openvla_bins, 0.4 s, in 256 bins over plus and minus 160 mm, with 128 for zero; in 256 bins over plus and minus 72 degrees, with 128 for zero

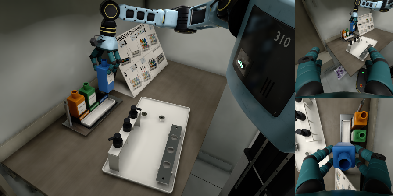R -172 -120 814, -16 90 41, -89 -31 33, 44, tips 19 -30 131, 19 31 131, -19 31 131, -19 -30 131. L 30 178 210, -45 -25 86, 89 -18 42, 112, tips 19 66 131, 19 -66 131, -19 -66 131, -19 66 131. Base. Camera 1506, 5 -78 -63

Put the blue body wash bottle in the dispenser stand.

99 139 160 127 129 129 67 128 128 128 128 128 128 128 128 128 128 128 128 128 128 128 128 128 128 255 128 128 128 128 128 128 128 128 128 128 128 128 128 128 128
